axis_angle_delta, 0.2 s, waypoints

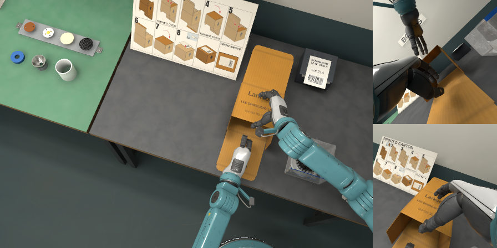R 590 -75 991, 32 35 -88, 86 -51 11, 88, tips 15 -5 125, 22 98 125, 4 98 126. L 512 -24 870, 58 -34 -74, -64 38 -67, 26, tips 15 -26 124, 21 -67 125, 4 -67 125. Base. Camera 226 233 2102, 31 -6 -95, -21 -98 0

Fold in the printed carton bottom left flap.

right position: 0.2 0.3 -0.2; gripper: 6.8; thumb: 0.0 1.0 0.0; index: -0.1 -1.3 0.0; middle: 0.0 -1.2 0.0
left position: 0.0 0.4 -1.9; rotation: 0.29 0.89 0.36 0.1; gripper: 2.6; thumb: 0.0 0.0 0.0; index: 0.0 -0.1 0.0; middle: 0.0 0.1 0.0
